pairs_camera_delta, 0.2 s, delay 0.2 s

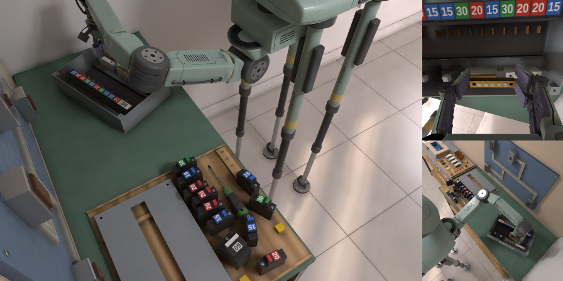R -363 -301 1240, 2 60 80, -77 -50 40, 73. Base. Camera 923, -1 -60 -80

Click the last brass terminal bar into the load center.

position x=-45 y=-33 z=+41 rotation rx=+0.3 ry=-2.1 rz=-1.2 grip=-9 | base forward=+0 left=+0 turn_left=+0.0
